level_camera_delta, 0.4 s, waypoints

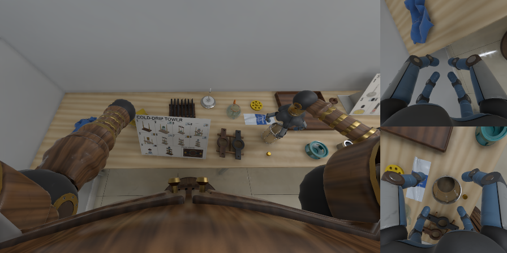R 541 765 399, 24 97 10, -43 20 -88, 123, tips 0 -71 179, 71 0 179, 0 71 179, -71 0 178. L -614 737 95, -32 87 36, 92 19 35, 38, tips 0 29 179, 29 0 179, 0 -29 179, -29 0 179. Base. Camera 950, 0 89 45, 100 0 0

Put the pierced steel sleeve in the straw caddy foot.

R506500496497500499501t500500500i500500500m500500500r500500500 L500500500500500500500t500500500i500500500m500500500r500500500 B500500500
